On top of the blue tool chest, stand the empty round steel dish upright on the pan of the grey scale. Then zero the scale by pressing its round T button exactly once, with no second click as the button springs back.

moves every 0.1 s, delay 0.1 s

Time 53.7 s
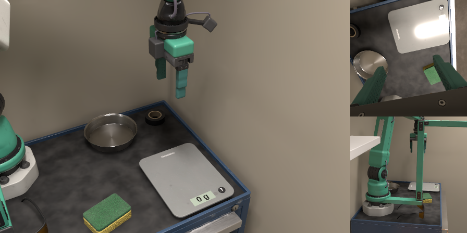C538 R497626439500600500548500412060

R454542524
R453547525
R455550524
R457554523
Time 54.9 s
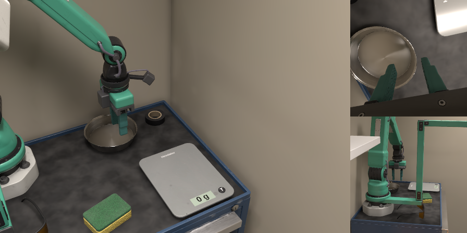C538 R465670456500600500548500412042

hold
hold
R500501499
R502508496
R504516492
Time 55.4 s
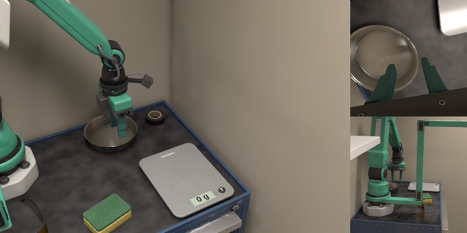C538 R465672457500600500548500412042

R504527491
R503534493
R502533496
R501527498
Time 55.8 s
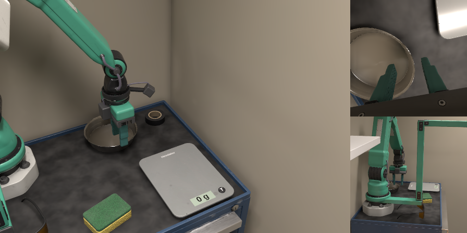C538 R466679454500600500548500412042

R500517499
hold
hold
hold
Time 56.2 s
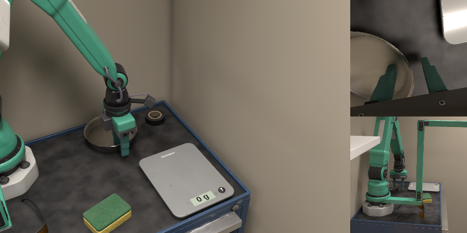C538 R466686454500600500548500412042

hold
R500500500500500500460
R500500500500500500460
R500500500500500500460
R500500500500500500477
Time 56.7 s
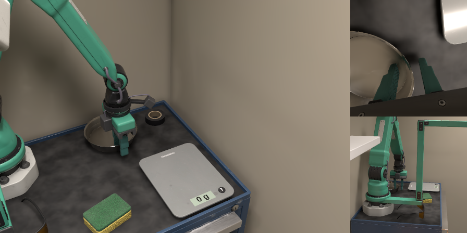C538 R466686454500600500548500412013

hold
hold
R502496500
R502488500
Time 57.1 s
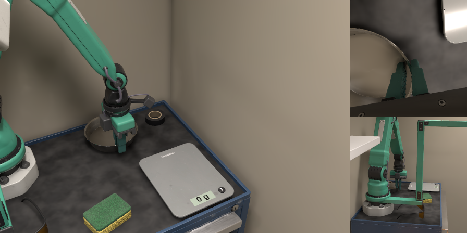C538 R466686454500600500549500413011

R502477500
R503468500
R508459496
R517452489
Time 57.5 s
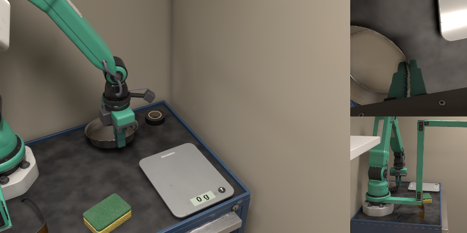C538 R466680454499600500549500413005

R531455480
R543466471
R553480464
R559491460
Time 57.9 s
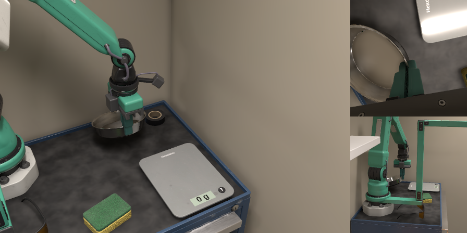C538 R476666448500600500548500412003

R562497459
R562500458
R562503459
R560506460
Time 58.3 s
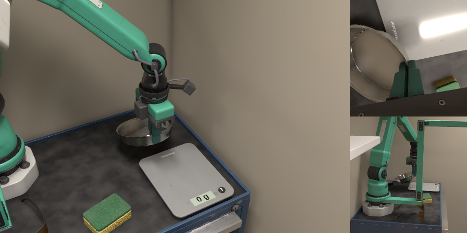C538 R495664435500600500548500412003

R553509465
R543511471
R529509480
R516506489
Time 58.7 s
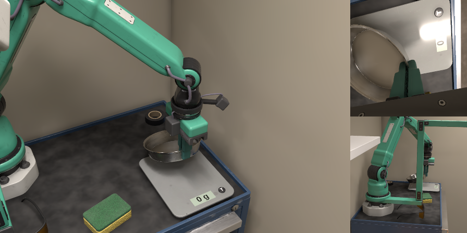C538 R510667425500600500548500412003

hold
hold
hold
hold
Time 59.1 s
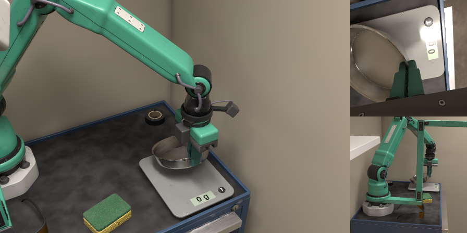C538 R514668422500600500548500412003

R500506500
R500513499
R501520498
R502522496
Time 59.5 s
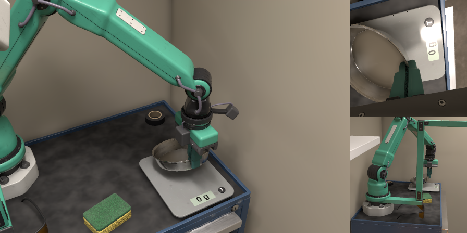C538 R514671422500600500548500412003

R502522494
R503523493
R503525493
R502524494
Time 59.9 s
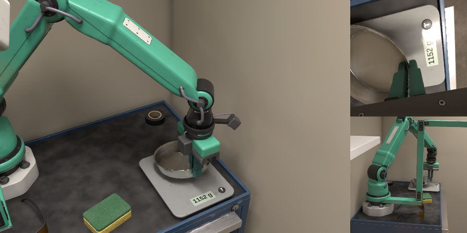C538 R515676420499600500548500412006

R501519496
hold
hold
hold
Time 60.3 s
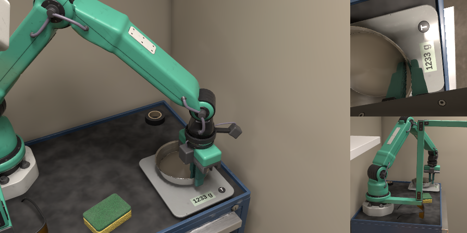C538 R516681419500600500548500412010

hold
R499506501500500500519
hold
hold
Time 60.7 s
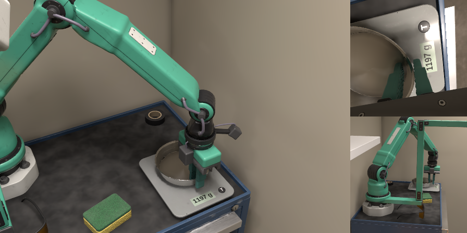C538 R516682419499600500548500412029

hold
R500498500
R500490500
R501480500
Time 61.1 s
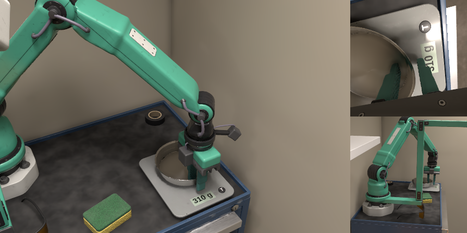C538 R516682419500600500548500412029

R507467499
R516460498
R531470496
R542486495
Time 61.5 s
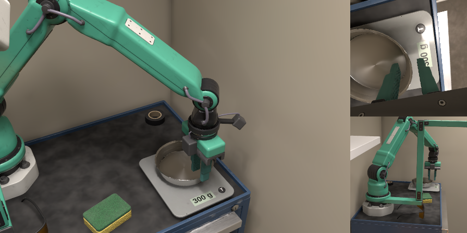C538 R520671418500600500548500412029

R542502495
R533510496
R520510497
hold
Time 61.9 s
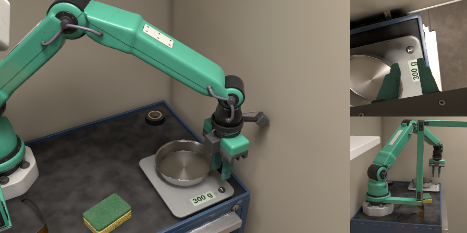C538 R531672417499600500548500412029

R504503499500500499500
hold
hold
hold
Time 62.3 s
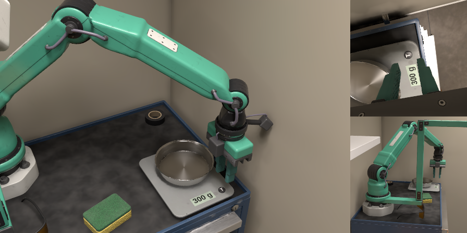C538 R532673417500600500548500412029

R499508501500500500471
R499516501
R498524501
R499526500
R500525500
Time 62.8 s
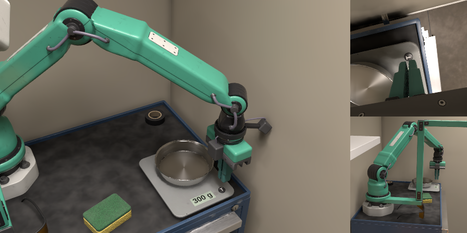C538 R532677417500600500548500412000

R500521500
R500518500
R500516500
R500511500
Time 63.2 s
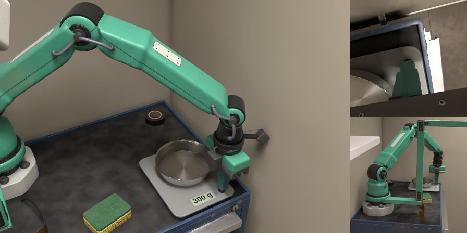C538 R532684417500600500548500412000

hold
R500499500
R500492500
R500481500
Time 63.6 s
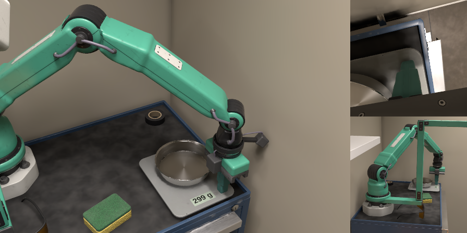C538 R532686417500600500548500412000

R500470500
R500460500
R500457500
R500466500
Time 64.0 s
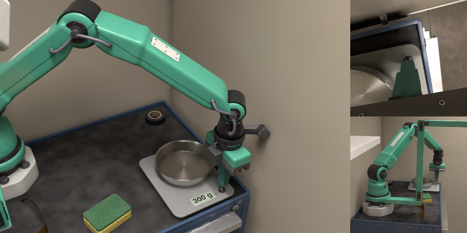C538 R532679417500600500548500412000

hold
hold
hold
hold
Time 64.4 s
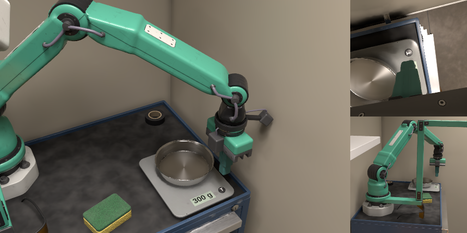C538 R532670417500600500548500412000

hold
R495493497500500500540
R490486494500500500540
R483476490500500500540
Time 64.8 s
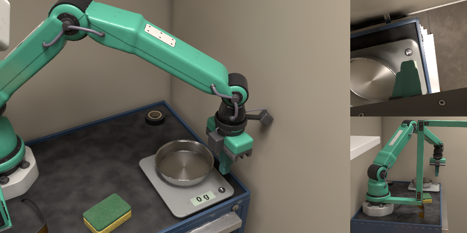C538 R531670417500600500548500412000

R478470488500500500540
R478470488500500500540
R481475490500500500540
R488484494500500500540
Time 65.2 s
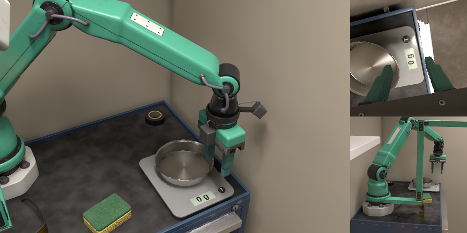C538 R525660413500600500548500412075

R493492497500500500526
hold
hold
hold
